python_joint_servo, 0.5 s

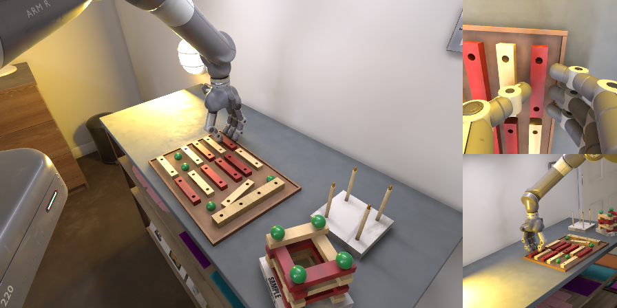R joints -57 68 -6 62 -9 59 11, 468 568 43, 0 -1 -100, 91 41 0, 22, tips 0 -23 176, 30 21 178, 0 21 178, -30 21 178. Torso joints 847. Base. Camera 366 -195 531, 12 79 -60, 98 -20 -6
arm.servo_j([-1.001, 1.187, -0.100, 1.082, -0.160, 1.032, 0.187])
arm.gripper.move(0.022)
arm.move_thumb(0.000, -0.023, 0.176)
arm.move_index(0.030, 0.021, 0.178)
arm.move_middle(0.000, 0.021, 0.178)
arm.move_ring(-0.030, 0.021, 0.178)
torso.move(0.847)
base.move(0.000, 0.000, 0.000)

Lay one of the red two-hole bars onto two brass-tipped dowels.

arm.servo_j([-1.000, 1.199, -0.096, 1.097, -0.147, 0.990, 0.200])
arm.gripper.move(0.021)
arm.move_thumb(0.000, -0.024, 0.176)
arm.move_index(0.030, 0.020, 0.178)
arm.move_middle(0.000, 0.022, 0.179)
arm.move_ring(-0.030, 0.020, 0.178)
